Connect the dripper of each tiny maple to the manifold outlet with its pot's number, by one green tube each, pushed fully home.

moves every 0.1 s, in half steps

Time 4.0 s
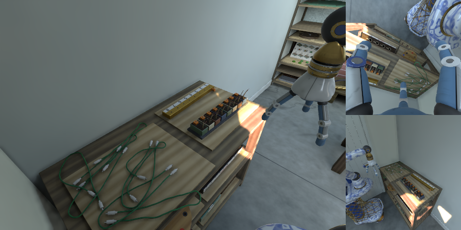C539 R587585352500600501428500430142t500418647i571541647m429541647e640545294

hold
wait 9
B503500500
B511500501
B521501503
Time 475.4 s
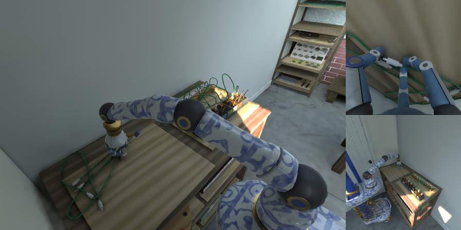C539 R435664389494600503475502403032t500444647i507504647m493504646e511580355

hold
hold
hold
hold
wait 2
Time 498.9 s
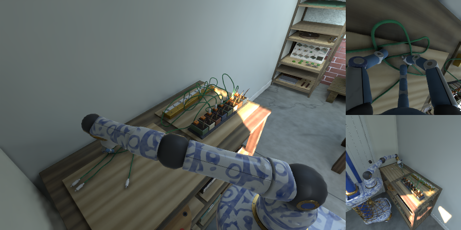C539 R434660399511591541583469546035t500454647i514508647m487508647e499596335

R498492494
R500484498
R504472504496502502500
R513466509491506507500
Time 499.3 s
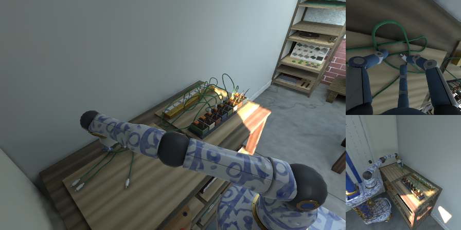C539 R435656399510591539584471546035t500454647i514508647m487508647e500594336

R528480518475516514500e512464521
R542496527461524519500
R547508532456526520500
R543510529457524518500
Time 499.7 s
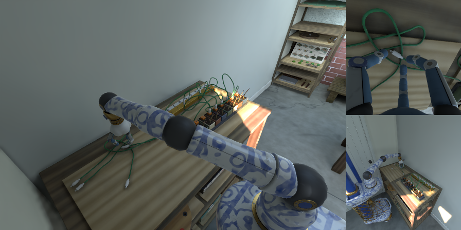C539 R443656403502599513593494536035t500454647i514508647m487507647e504586343

R530508520469518511500
R519506512480512506500
R508504505490506503500
R504502504
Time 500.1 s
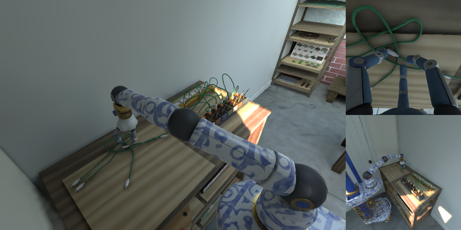C539 R446657405498600500596502529035t500454647i514508647m487507647e507586351

R502500502498500500500
hold
hold
hold
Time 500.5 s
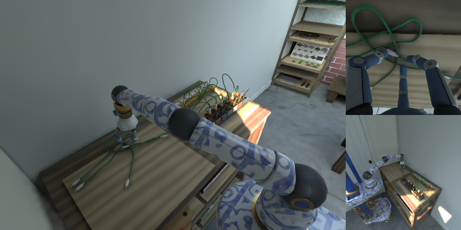C539 R446657405498600499596502529035t500454647i514508647m487507647e507586352

R498498496510496497500
R493496493520488494500
R485492487531480487500
R483490485541476483500
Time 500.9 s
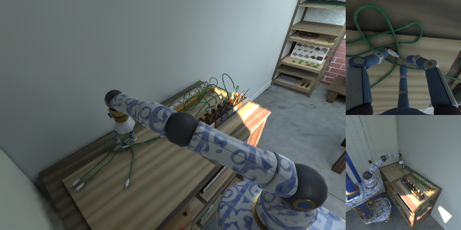C539 R444656404504599515592491538035t500454647i514508647m487507647e505584345

R481490486544476480500
R483492485541476481500
R487508491529484486500
R494520495515492493500
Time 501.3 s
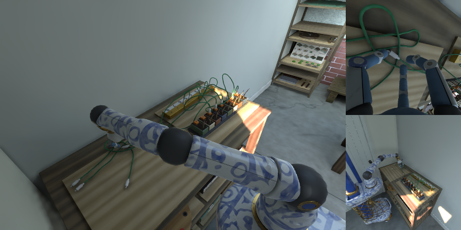C539 R441656403510592539584471545035t500454647i514508647m487507647e501586332

R498524498
R500518500
R496512502
R492508505
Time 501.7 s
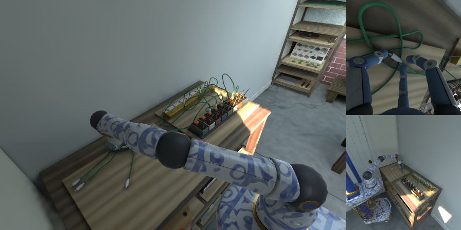C539 R441660403511591541583469546035t500454647i514508647m487507647e500589331

R487504507
R483502511
R487502509
R492500505
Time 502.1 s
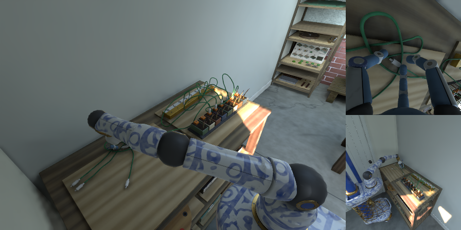C539 R438660404511591541583469546035t500454647i514508647m487507647e500594336

R496492500
R500486502
R504476500496502502500
R508472499489506507500
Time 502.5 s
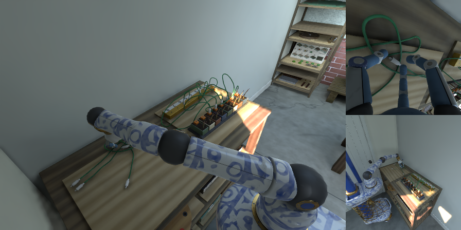C539 R438657404510591539584471545035t500454647i514508647m487507647e500593337

R516482499475516514500
R524496496461524519500
R526506498456526520500
R524508498457524518500
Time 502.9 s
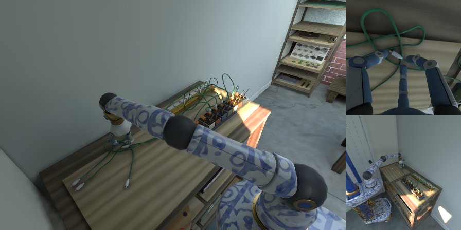C539 R442657403502599513593494535035t500454647i514508647m487507647e504586344

R518508498469518511500
R512504497482512506500
R506502498490506503500
hold
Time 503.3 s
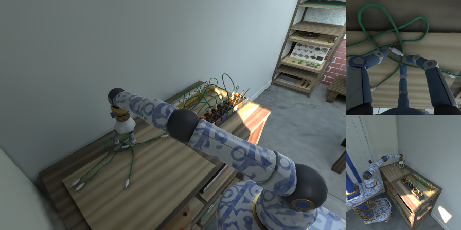C539 R444657402498600500596502528035t500454647i514508647m487507647e507585349

hold
R500502500
hold
hold
hold
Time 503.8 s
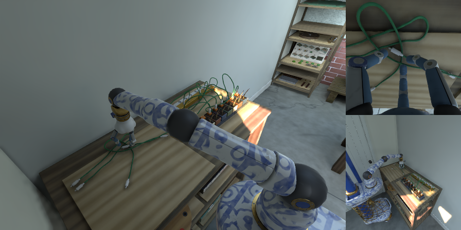C539 R444658402498600500596502528035t500454647i514508647m487507647e507585349

R498496498508496497500
R496494498520488494500
R494490495531480487500
R491490493541476483500
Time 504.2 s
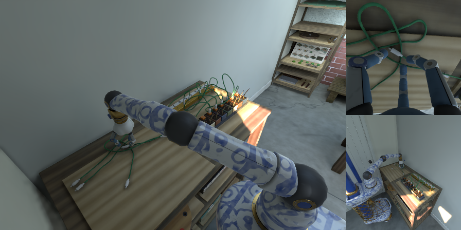C539 R444657402502599512593493536035t500454647i514508647m487507647e505584343

R490488495542474480500
R490492495541476481500
R492508497529484486500
R496524498513492493500
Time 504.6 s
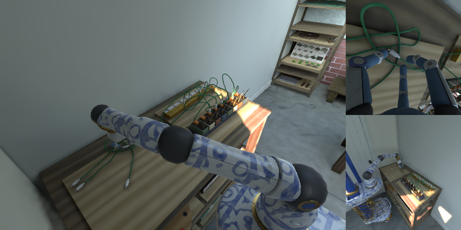C539 R442655402510592537585472545035t500454647i514508647m487507647e501585331

R500526500
R500520500502498500500
R494512501
R490508503
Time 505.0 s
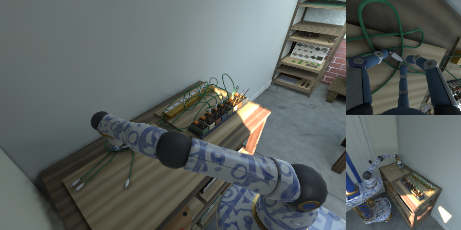C539 R441660402511590541583469546035t500454647i514508647m487507647e500588330

R485504507
R481504510
R483504507
R488502505
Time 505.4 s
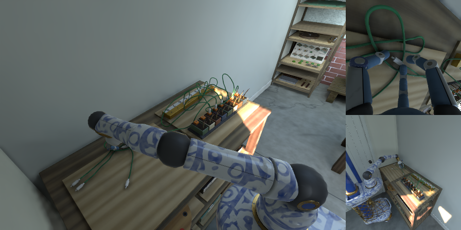C539 R438661403511591541583469547032t500458646i514508647m487507647e500592334

R494494504
R498486502500502500500
R502474500496504502500
R506470499489508507500
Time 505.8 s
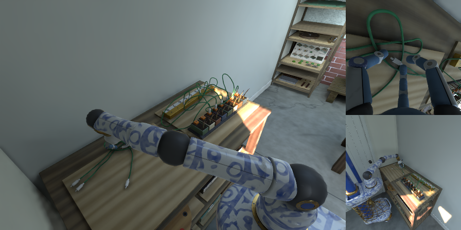C539 R437658403511591540584470546035t500454647i514508647m487507647e500592336

R516480501475516514500
R524498500461524519500
R528506502456526520500
R526508500457524518500
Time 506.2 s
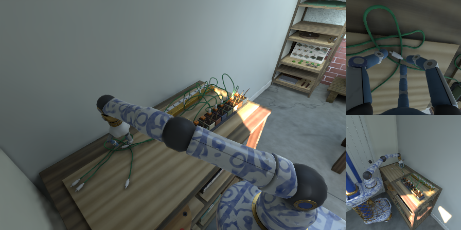C539 R442656403504599516592491537035t500454647i514508647m487507647e504586344

R518508498469518511500
R510504499480510506500
R504504500490506503500
hold
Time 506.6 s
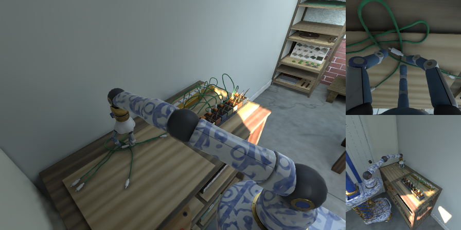C539 R444658402498600500596501529035t500454647i514508647m487507647e507585350

R502500500
hold
hold
hold
R502514506500492500500
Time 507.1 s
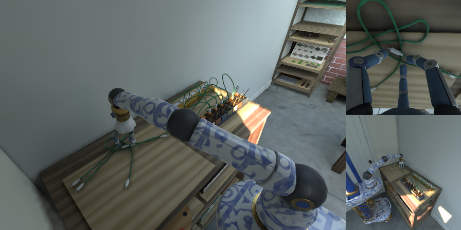C539 R444658402498600500596502528035t500454647i514508647m487507647e507585350

R503524512500486498500
R503524510500488498500
R500516504
R500508500
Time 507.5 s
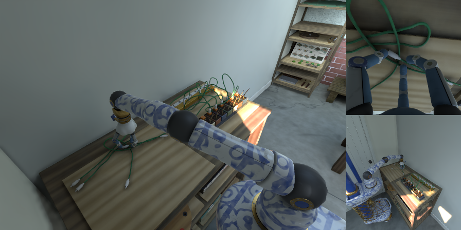C539 R445662404499600500594501535035t500454647i514508647m487507647e507589352

R498504498
R496504498t500499500
R496506498
R496506498t500499499
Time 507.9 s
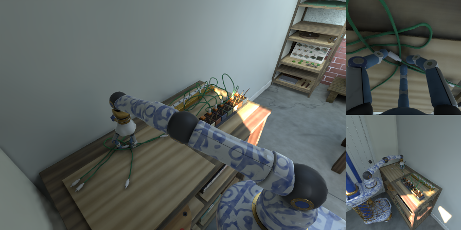C539 R444663404499600500593501535036t500453647i514508647m487508647e507590352

hold
hold
R498504500t500501500
Rt500502501
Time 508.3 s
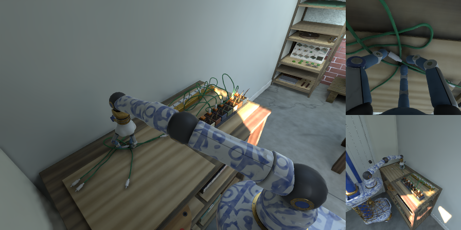C539 R444663404499600500593501536036t500452646i514508647m487509647e507590352

Rt500503502
Rt500503502
hold
Rt500502500
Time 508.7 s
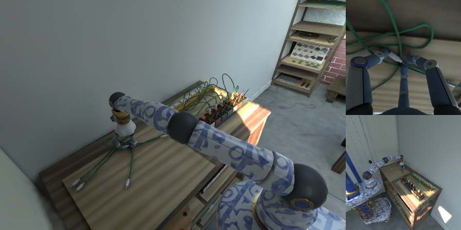C539 R444663403499600500593501536035t500454648i514508647m487510647e507590352

Rt500501499
Rt500499497
R498504498501502494500t500498497
R498502498503502490500t500498497
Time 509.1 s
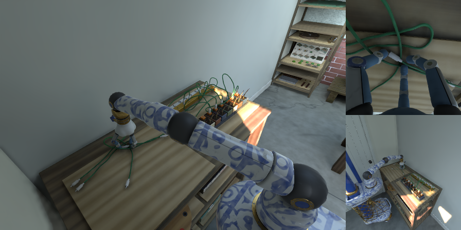C539 R444663403499600500594501535036t500454646i514508647m487510647e506592353

R498502498503502492500
Rt500500501
Rt500501503
hold
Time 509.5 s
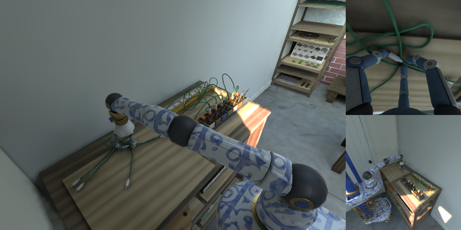C539 R443663403504600501594496534037t500452645i514508647m488510647e506595354

Rt500503503
Rt500504502
Rt500505502
R500504500t500505500
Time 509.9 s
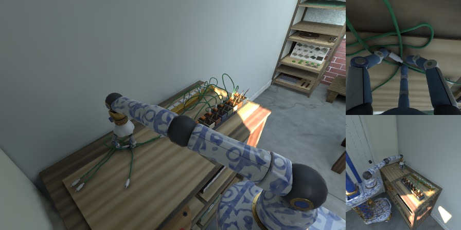C539 R443663403504600501594496535036t500453649i514508647m488510647e506595354

Rt500505498
Rt500504495
Rt500502494
Rt500498495
